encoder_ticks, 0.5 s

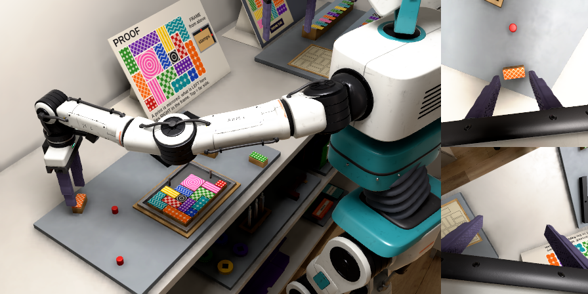R joints 104 20 -84 80 101 -103 76, 498 -82 263, 1 1 -100, 26 97 1, 128. L joints 69 63 -58 40 74 -91 21, 457 660 72, 0 0 -100, -74 67 0, 59. Torso joints 371. Base. Camera -518 945 992, 61 -47 -63, -61 -79 0
3230,2279,1097,2955,3193,881,2918,128,2834,2769,1388,2499,2892,1007,2291,59,371,0,0,2048

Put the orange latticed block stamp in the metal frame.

3230,2280,1097,2956,3193,881,2918,128,2805,2768,1357,2497,2926,1059,2289,59,371,0,0,2048
